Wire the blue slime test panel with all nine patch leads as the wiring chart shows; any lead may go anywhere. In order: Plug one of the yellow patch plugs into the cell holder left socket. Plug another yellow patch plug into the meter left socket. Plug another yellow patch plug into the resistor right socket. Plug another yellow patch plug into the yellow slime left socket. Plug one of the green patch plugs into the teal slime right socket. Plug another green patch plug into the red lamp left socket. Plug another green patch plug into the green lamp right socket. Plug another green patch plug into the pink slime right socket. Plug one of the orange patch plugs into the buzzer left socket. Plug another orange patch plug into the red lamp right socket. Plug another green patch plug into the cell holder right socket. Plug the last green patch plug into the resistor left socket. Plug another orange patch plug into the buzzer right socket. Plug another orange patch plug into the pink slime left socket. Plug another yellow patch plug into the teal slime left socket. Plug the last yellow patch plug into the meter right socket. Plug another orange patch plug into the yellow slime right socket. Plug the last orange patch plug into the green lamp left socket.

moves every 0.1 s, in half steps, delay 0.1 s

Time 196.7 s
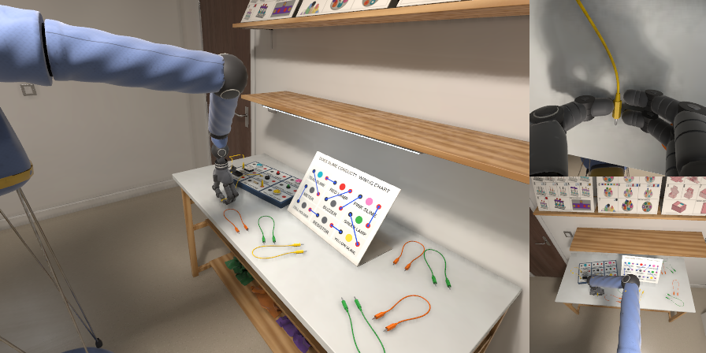C525 R457672549503600504573500431011t500483659i515516660m485517660e473520461

R496498500i500495500m500496501
Rt500504500i500495500m500495500
Rt500499500i500495500m500501500
Rt500500499i500499500m500499500
Rt500502498i500499499m500498499
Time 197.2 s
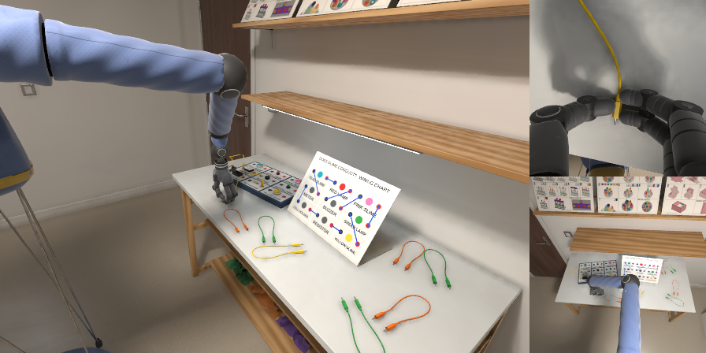C525 R457672550503600504573500431005t500485659i515510661m485513660e473520461

hold
Rt500504498i500499498m500497499
Ri500498499
hold
hold
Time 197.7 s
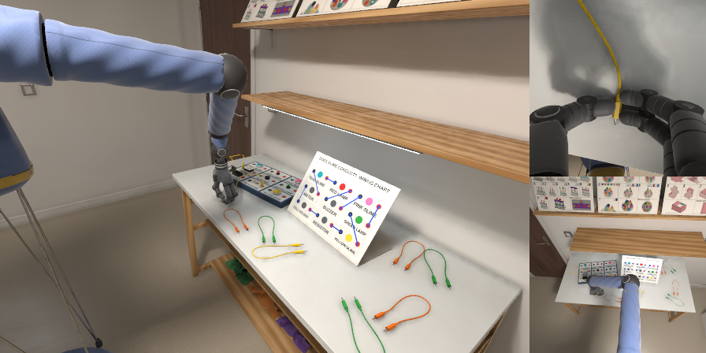C525 R457672550503600504573500431004t500486658i515511660m485513660e473520461

R498492500
R498484500
R500468502500502496500
R506450503499508492500
R519428510498516486500t500503499i500497498m500497499
R532414512495524478500
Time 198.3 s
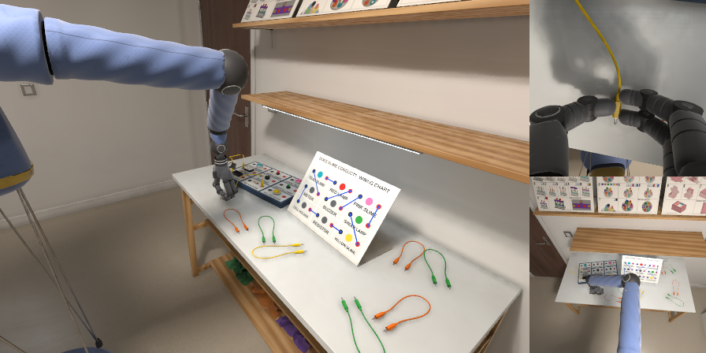C525 R458665550507600503570497428003t500486658i515511660m485512660e474514461

R544400517494534470500t500504498i500496498m500496499
R555398520496542464500
R569410524501544460500
R581430524505546457500
R597458523509546459500
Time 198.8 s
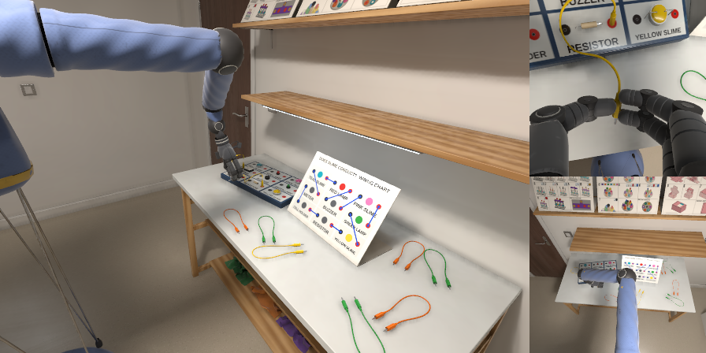C525 R475641555535593496538481409002t500486658i515510660m485511660e468503471

R612478523511544458500e454520554
R617496522515542458500e449538559
R614508523519540457500
R599526516519536455500
R580536513515530454500
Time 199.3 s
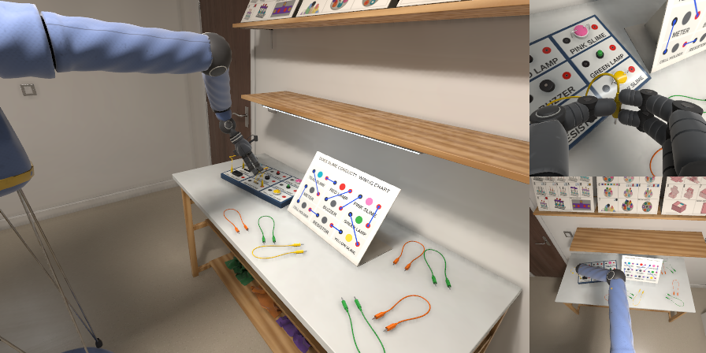C525 R505638560562577487494488401002t500486658i515510660m485511660e456512484

R553548508511522456500
R533546504508516463500
R518536500503510471500
R508524497502506480500
R500510496
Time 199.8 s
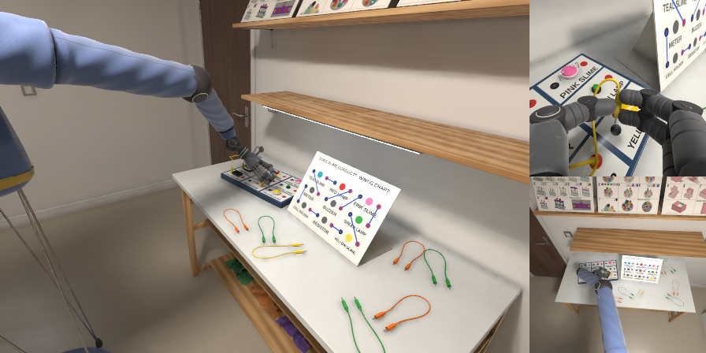C525 R518649562579557479475499403002t500486658i515510660m485511660e439534495

R498502496
hold
R496498498500500498500
hold
hold
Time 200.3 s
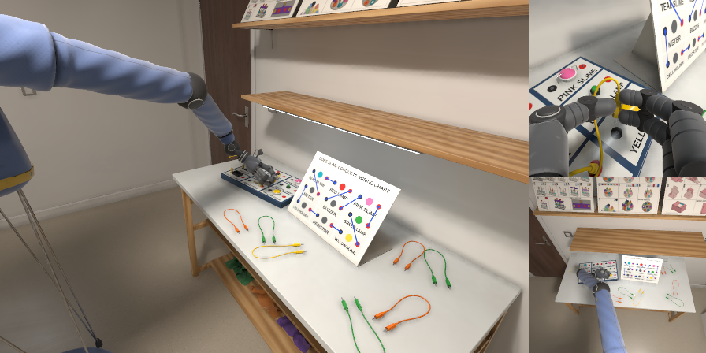C525 R518650562581554479474501403002t500486658i515510660m485511660e437536495

R498496498
hold
R498496496
R497496494
hold
